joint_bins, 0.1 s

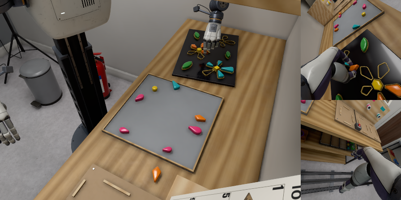R joints 80 125 -146 141 -15 -27 75, 190 -370 85, 0 0 -100, 100 0 0, 96, tips 15 -12 123, 21 106 124, 4 106 125, -13 107 122, -28 104 102. L joints 38 101 -93 90 164 -42 -122, 267 547 67, 0 0 -100, -57 82 0, 7, tips 15 -32 124, 15 -62 125, 7 -45 62, -10 -42 56, -22 -42 51. Torso joints 782. Base. Camera 876 -247 724, -56 40 -73, 60 80 -2

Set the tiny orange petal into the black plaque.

129 128 127 127 128 128 128 255 128 128 128 128 128 128 128 128 128 128 128 128 128 128 128 152 126 103 115 128 118 123 0 128 128 128 128 128 128 128 128 128 128 128 128 128 128 128 129 128 128 128
